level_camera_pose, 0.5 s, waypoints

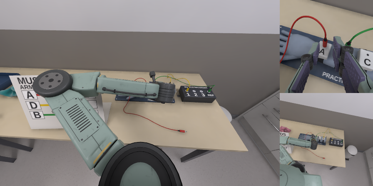R 54 405 443, -17 59 79, 96 -6 26, 27. Base. Camera 531, 0 73 68, 100 0 0
R514601361483559579596494526027 B500500500

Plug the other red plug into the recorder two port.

R526584341490588546582481554027
